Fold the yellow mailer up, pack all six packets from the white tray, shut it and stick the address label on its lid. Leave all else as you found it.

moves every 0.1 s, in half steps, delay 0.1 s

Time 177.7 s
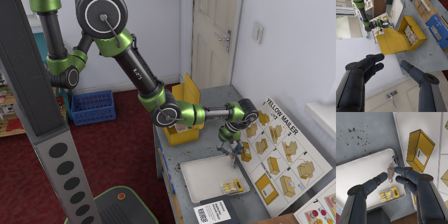C539 R563720455517599500598483503015t500482643i512514645m488515645e491638431 L445659557580542457471590533034t500526645i512475647m488475647e385645495

Ri500502501
Rt500499501i500501501
R502498499
R517494498500506497500
R530492498500512497500i500500499m500501500
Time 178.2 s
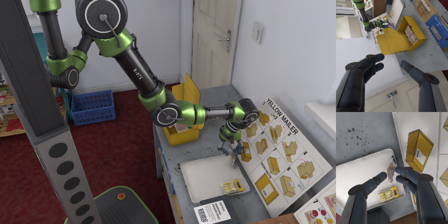C539 R563720455517599500598483503017t500480645i512515646m488515646e492638431 L445659557580542457471590533034t500526645i512475647m488475647e384645495

R527502497t500498500i500502500m500502500
R514516498500508497500t500494500i500508500m500508500
R503528497i500509501m500509501
R499534498t500495500i500508501
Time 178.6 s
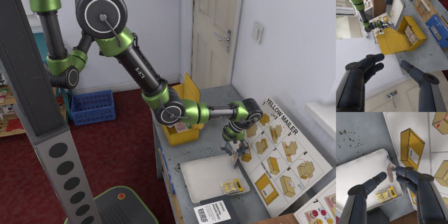C539 R567721455518598499598482497024t500477645i512519646m488519646e495636432 L445659557580542457471590533034t500526645i512475647m488475647e384645495

R499526498
Rm500502500
hold
Ri500501500
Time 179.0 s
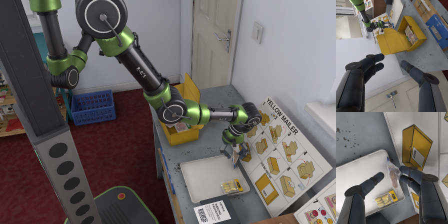C539 R567725455519598499598481497033t500474645i512524646m488525647e497635432 L445659557580542457471590533034t500526645i512475647m488475647e385645495

hold
hold
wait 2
R496498498
hold
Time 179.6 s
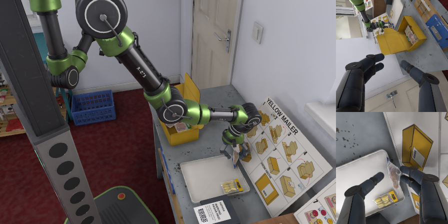C539 R567725455519598499598481497034t500474645i512525647m488525647e497635432 L445659557580542457471590533034t500526645i512475647m488475647e385645495

hold
hold
R494498500t500503500i500496500m500496500
R489500499t500504500i500495500m500495500
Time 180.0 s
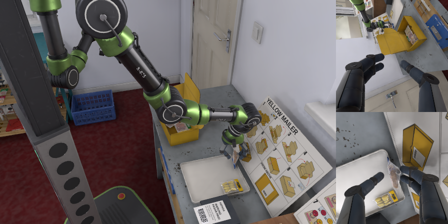C539 R567725455519598499598481497033t500474645i512525647m488525646e496636432 L445659557580542457471590533034t500526645i512475647m488475647e385645495

R486500499
Rt500504500i500495500m500495500
R492500499t500504500i500495500m500495500
R494496500t500504500i500495500m500495500
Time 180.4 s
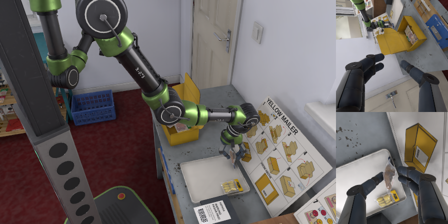C539 R565725455519598499598481497022t500479645i512519647m488519647e495636431 L445659557580542457471590533034t500526645i512475647m488475647e385645495

R491482502t500504500i500495500m500495500
R487462506t500499500i500495500m500499500
R480438520t500502499i500498499m500498499
R475426530t500508497i500494498m500494498
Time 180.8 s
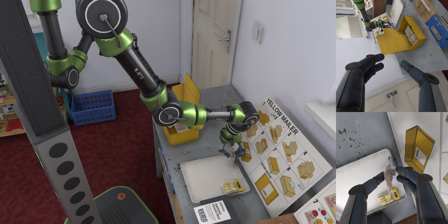C539 R564721456519598499598481497019t500479645i512515647m488517647e492638431 L445659557580542457471590533034t500526645i512475647m488475647e384645495

R480438528t500515494i500491496m500489496
R486462518t500516494i500489496m500488496
hold
Ri500488495m500488495
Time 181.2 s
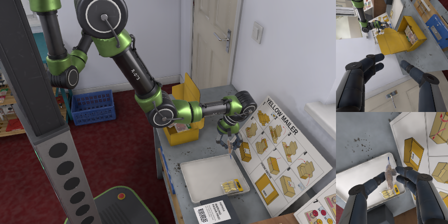C539 R562714459519598499598481497016t500483644i512515647m488516646e488639431 L445659557580542457471590533034t500526645i512475647m488475647e384645495

hold
Rm500487495
R490494498500498497500
R455478494501494489500
